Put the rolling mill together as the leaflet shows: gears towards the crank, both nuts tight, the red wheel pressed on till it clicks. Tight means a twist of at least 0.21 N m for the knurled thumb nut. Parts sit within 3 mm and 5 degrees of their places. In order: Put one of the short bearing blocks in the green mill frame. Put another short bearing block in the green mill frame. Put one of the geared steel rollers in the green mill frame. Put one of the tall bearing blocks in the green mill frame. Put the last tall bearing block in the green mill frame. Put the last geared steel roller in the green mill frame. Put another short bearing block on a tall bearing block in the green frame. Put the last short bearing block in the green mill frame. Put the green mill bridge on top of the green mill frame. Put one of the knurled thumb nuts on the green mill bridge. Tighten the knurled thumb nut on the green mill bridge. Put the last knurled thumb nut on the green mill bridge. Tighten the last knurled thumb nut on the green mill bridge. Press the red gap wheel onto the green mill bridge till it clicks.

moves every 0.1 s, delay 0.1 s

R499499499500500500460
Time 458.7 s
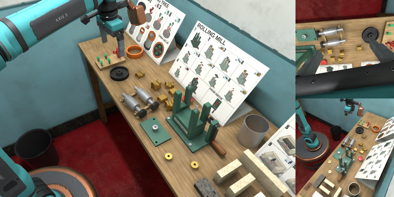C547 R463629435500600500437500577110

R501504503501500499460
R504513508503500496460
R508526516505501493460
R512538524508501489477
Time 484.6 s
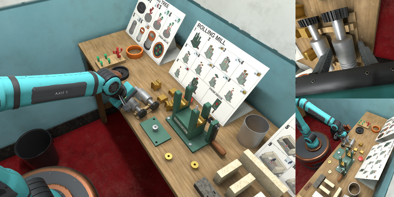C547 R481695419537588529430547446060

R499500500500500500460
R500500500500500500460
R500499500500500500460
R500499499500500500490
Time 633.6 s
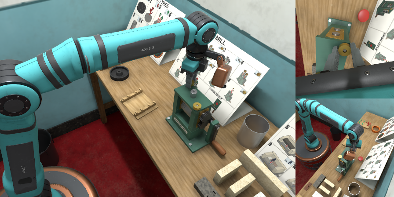C547 R538649405500600500565500576027

R498499500500565500500
R498499500500557500500
R498499500500551500500
R498499500500546500500
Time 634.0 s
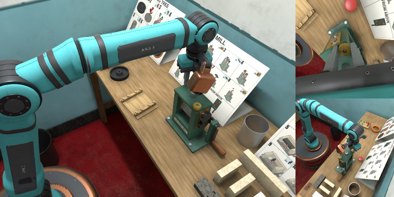C547 R538649405500600500599500515027

R498498500500534500500
R498498500500521500500
hold
hold
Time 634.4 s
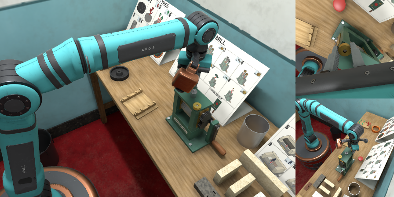C547 R538649405500600499597500474027

hold
hold
R498498500500508500500
R498498500500516500500
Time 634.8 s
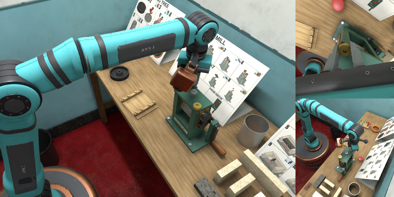C547 R538649405500600499596500471027

R498498500500523500500
R498498500501525500500
R498499500501520500500
hold
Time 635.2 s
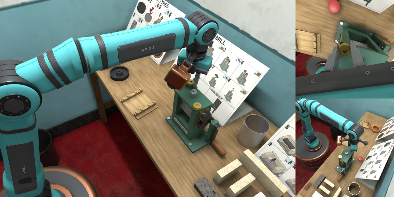C547 R538649405500600500587500451027

hold
hold
hold
hold
R498498500500501500515
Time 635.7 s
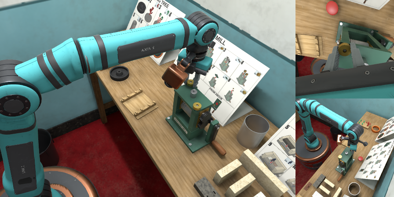C547 R538649405500600500584500445027

hold
hold
R499499500
hold
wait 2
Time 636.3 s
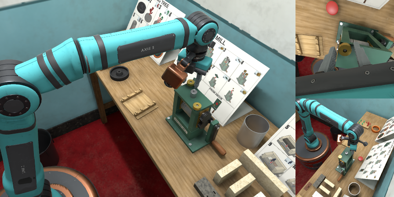C547 R538649405500600500583500444042

R499487501500499499500
R499476502500496499500
R499471505500489497500
R499475508500481494526
R499484513499471491500
